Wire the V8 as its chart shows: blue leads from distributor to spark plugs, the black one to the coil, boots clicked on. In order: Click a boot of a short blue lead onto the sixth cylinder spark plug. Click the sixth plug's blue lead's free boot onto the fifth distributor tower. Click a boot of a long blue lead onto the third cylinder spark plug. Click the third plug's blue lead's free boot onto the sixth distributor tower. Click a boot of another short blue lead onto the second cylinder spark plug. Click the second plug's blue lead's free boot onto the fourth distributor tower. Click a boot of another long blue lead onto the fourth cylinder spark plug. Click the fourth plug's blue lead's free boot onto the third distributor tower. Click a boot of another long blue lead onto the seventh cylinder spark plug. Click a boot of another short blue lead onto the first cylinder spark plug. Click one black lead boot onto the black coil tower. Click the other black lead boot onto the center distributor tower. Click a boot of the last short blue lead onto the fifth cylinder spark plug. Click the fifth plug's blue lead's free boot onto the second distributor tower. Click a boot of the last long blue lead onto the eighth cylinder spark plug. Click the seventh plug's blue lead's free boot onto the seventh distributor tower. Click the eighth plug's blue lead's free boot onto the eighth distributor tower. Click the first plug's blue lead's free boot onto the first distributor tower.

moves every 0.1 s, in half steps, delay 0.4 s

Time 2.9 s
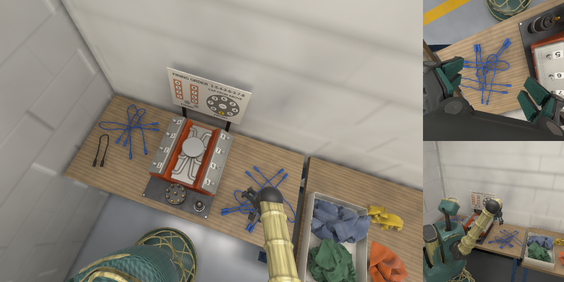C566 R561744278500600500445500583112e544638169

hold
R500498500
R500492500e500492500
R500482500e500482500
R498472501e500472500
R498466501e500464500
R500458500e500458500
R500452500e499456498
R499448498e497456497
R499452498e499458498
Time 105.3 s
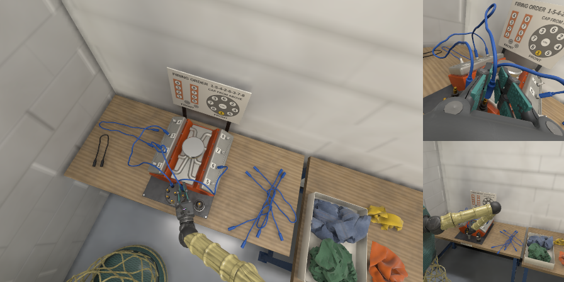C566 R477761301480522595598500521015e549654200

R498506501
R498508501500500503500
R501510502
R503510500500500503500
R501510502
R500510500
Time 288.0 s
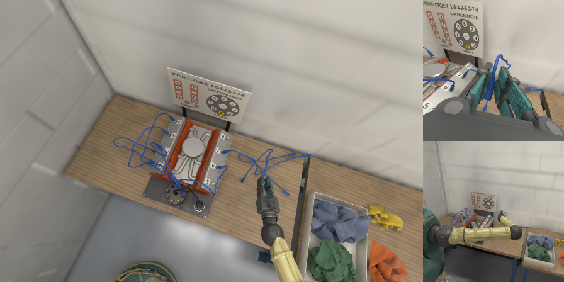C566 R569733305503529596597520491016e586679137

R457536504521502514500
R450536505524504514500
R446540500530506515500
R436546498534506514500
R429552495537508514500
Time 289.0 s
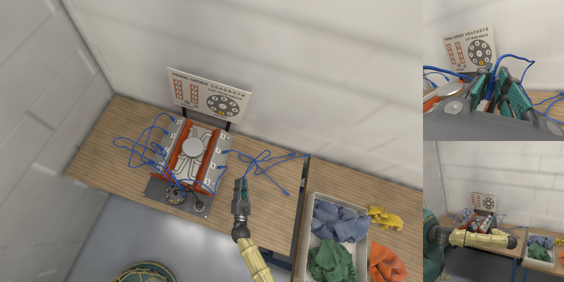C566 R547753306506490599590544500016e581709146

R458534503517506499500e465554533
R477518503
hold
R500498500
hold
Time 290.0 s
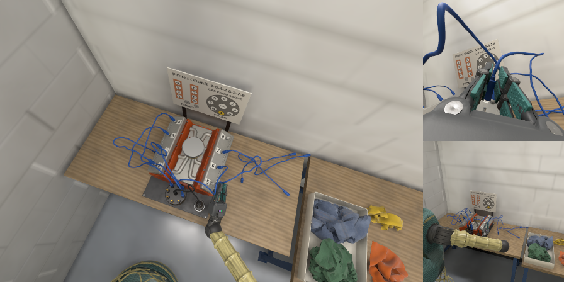C566 R527768305516458590588547506016e569732162

hold
hold
hold
hold
hold
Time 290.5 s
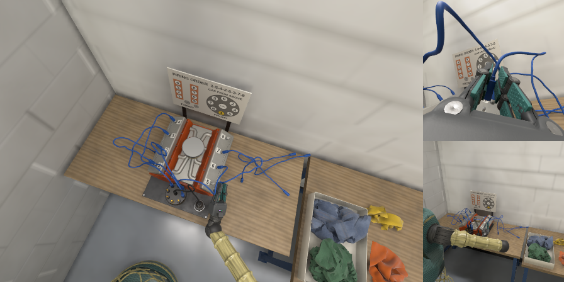C566 R527768305516458590588547506016e569732162

hold
hold
hold
hold
hold
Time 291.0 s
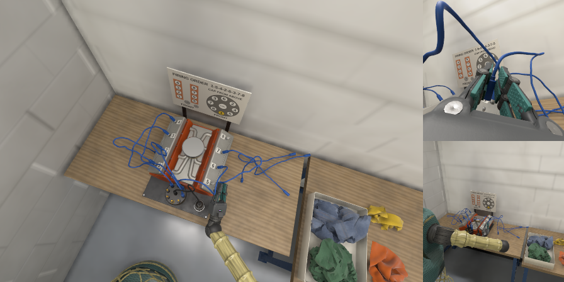C566 R527768305516458590588547506016e569732162

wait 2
R496502501502500499500
R494506502
R494510502
R494510502
R493508501501500502500
R493508501
R493510503
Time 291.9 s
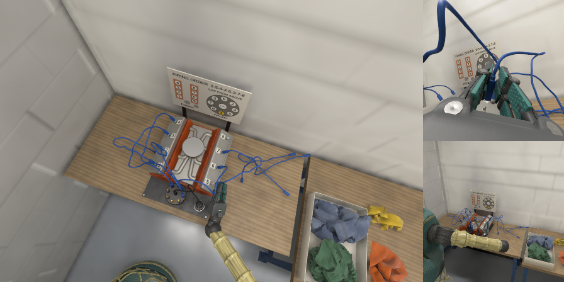C566 R526769305515458589588546507016e568733163

R494510502
R493508501
R493508501
R494508499
R495508494
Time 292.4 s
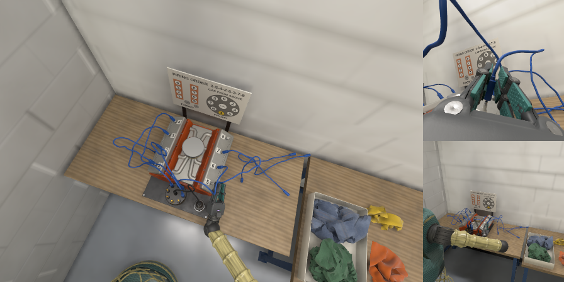C566 R525772306516457589588547507016e567735164

R495508491
R494510489
R491512489
R492514493
R492514499
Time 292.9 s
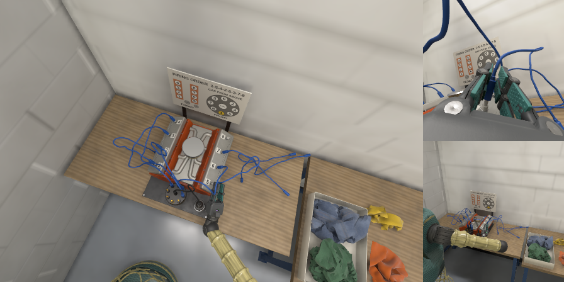C566 R524774306516457589588547507016e566736165

R490514503
R488518504
R487522503
R490516503
R488518502
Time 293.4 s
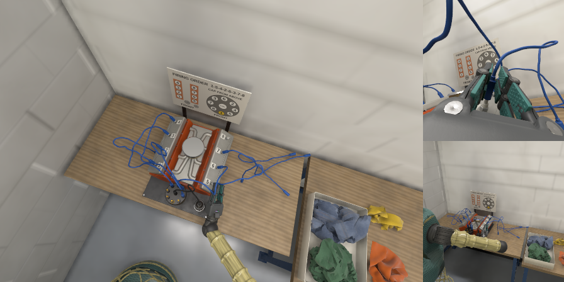C566 R523775305517456588588547507016e565737166

R490516503
hold
hold
hold
R496502498
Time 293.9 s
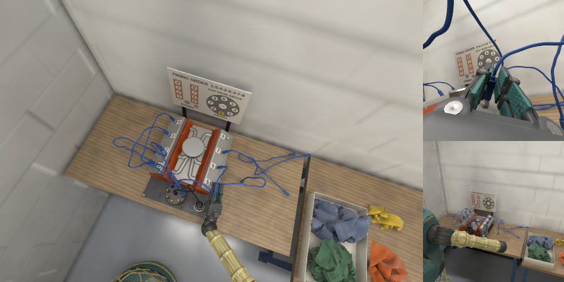C566 R522777306517456588588547507016e564738167

R500496497e507498489
hold
hold
hold
R500496497
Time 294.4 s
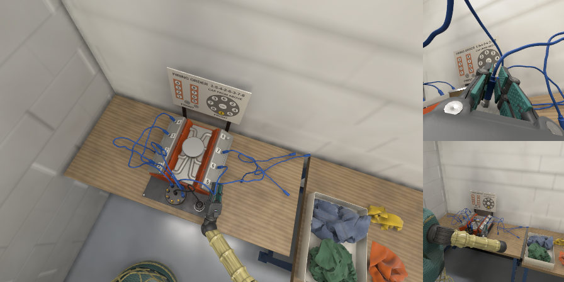C566 R522777306516457589588547507016e565738166

hold
hold
R499498498
hold
hold
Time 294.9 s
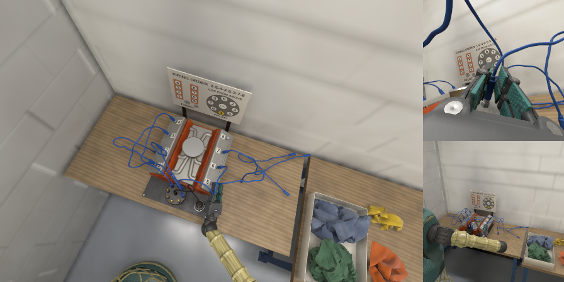C566 R522777306516458589588547507016e565738166

hold
R499498498
hold
hold
hold
R499498498500500500510
R499498498500500500508
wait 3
R499502483
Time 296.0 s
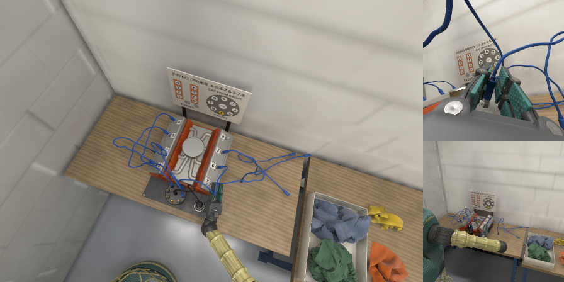C566 R522777306516457589588547507024e565738166

R502502455
R510506433495502497500
R516510425489504493500
R533524432480508491500e531472436
R554540446469512487500e531468436
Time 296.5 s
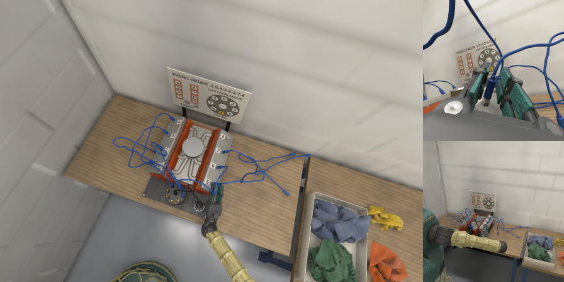C566 R522777303516458589588547507024e565738165

R569552467461514480500e527464450
R572560491456514477500
R566564511453514474500
R557564529453512471500
R550558542458508470500
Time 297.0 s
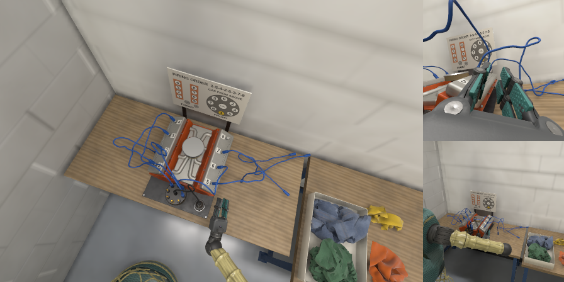C566 R532784286520474595592539492024e573731149

R545554549462506472500
R540544555467506475500
R532532562472506481500e486502550
R525522560480504488500
R518514555
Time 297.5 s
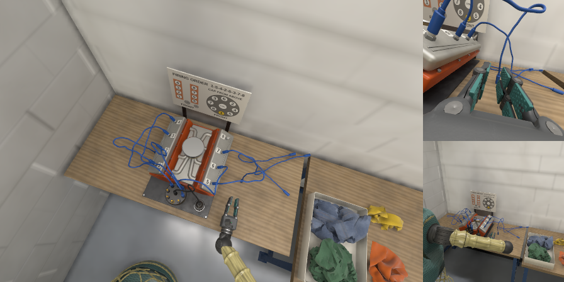C566 R548801292527507596596506472024e576725149

R512508537496502498500
hold
R500498500
hold
R498498501
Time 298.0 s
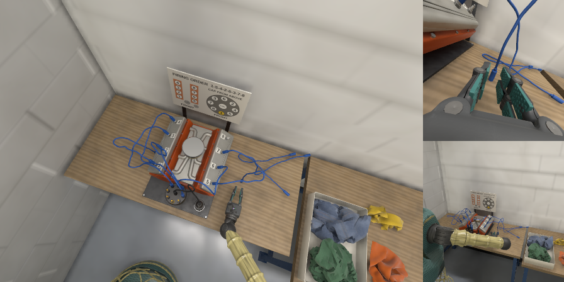C566 R556809308532520593595489470024e571726163

R498500501
hold
R497500500
R497500500
hold
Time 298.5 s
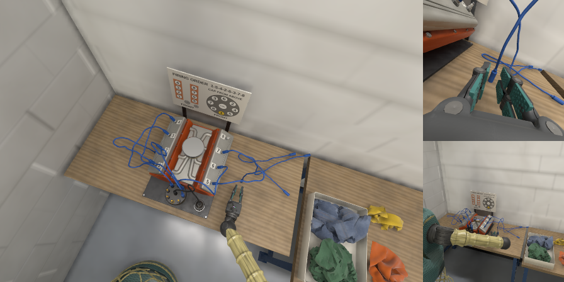C566 R556809308532521592595489469024e571725164

hold
R501500502500500500506
R510502515503500503500
R518506535504500505500
R522510546504500505500
R525510550504500505500
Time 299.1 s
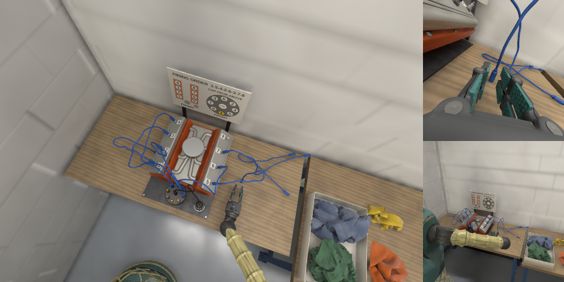C566 R556809308532521592595489469024e571726164

R520508543
R514506533
R506504523
R504502515
R502500509
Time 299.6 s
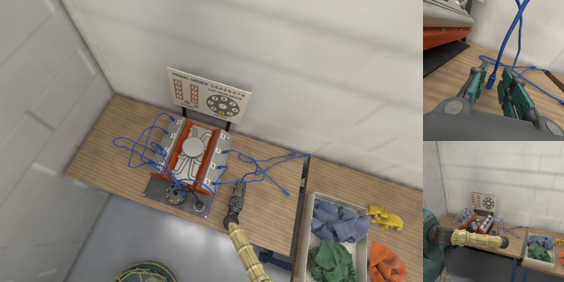C566 R561811317532519593595493469030e568728170

R499500506
R500500503
hold
hold
hold
